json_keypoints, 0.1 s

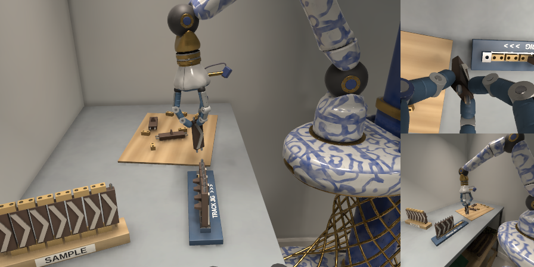R 487 9 1003, -10 9 -99, 62 79 1, 21, tips 0 -24 146, 8 5 142, -19 12 147. Base. Camera 678 843 1375, -21 -88 -43, -97 24 -1
{"arm": {"points": [498.9, -2.7, 1121.8, 474.2, -7.5, 1002.7, 499.5, 24.7, 1003.1], "thumb": [0.0, -23.6, 146.2], "index": [8.5, 5.1, 142.1], "middle": [-18.7, 11.7, 146.7]}, "base": [0.0, 0.0, 0.000]}

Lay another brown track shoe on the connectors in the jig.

{"arm": {"points": [497.1, 37.4, 1113.6, 480.3, 35.1, 994.0, 489.0, 60.1, 995.3], "thumb": [0.0, -15.0, 143.1], "index": [8.5, 5.7, 142.4], "middle": [-11.5, 0.5, 142.2]}, "base": [-0.1, 0.2, 0.000]}
